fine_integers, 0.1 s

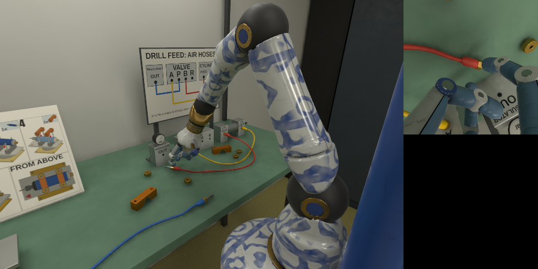R 536 19 886, 34 23 -91, 75 51 41, 36, tips 0 28 102, 21 12 147, -21 13 146. Base. Camera -73 411 1277, 72 -59 -36, -64 -77 -1
53559,1865,88616,13537,25597,5538,3582,0,2825,10207,2149,1234,14654,-2116,1273,14620,0,0,0

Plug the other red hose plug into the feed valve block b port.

53491,1805,86792,13535,25587,5537,3546,0,2812,10198,2127,1204,14611,-2101,1271,14622,-9,3,-3
